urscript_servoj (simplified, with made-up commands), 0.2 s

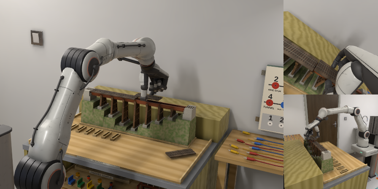R joints 1 28 69 -12 53 -18, 807 20 1041, 0 0 -100, 100 3 0, 27, tips 23 32 157, 24 99 156, 9 63 94, -14 59 84, -31 58 76. Torso joints 428. Base. Camera -714 -717 1597, 85 43 -30, 46 -89 3
servoj([0.0124, 0.4838, 1.2092, -0.2012, 0.9311, -0.3124])
rq_move(204)
set_thumb([0.023, 0.032, 0.157])
set_index([0.024, 0.099, 0.156])
set_middle([0.009, 0.063, 0.094])
set_ring([-0.014, 0.059, 0.084])
set_little([-0.031, 0.058, 0.076])
set_torso([0.428])
set_base([0.000, 0.000, 0.0000])

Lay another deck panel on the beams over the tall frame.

servoj([0.0156, 0.4659, 1.2481, -0.1744, 0.8785, -0.3224])
rq_move(210)
set_thumb([0.023, 0.034, 0.156])
set_index([0.023, 0.096, 0.155])
set_little([-0.030, 0.058, 0.076])
